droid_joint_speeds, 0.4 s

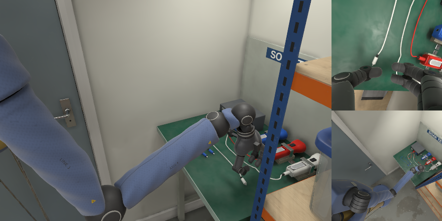R joints 10 12 25 97 28 -98 -31, 680 -655 70, 21 -15 -97, 90 -36 25, 20, tips 0 -22 159, 15 20 160, -15 21 160. Torso joints 918. Base. Camera -77 -792 748, 71 49 -50, 54 -84 -5

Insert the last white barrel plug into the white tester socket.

[0.07, 0.17, -0.27, -0.30, 0.37, -0.41, 0.69, 0.87, 0.000, 0.000, 0.000, 0.000, 0.000, 0.000, 0.000, 0.000, 0.000, -0.002, 0.000, 0.000, 0.000]
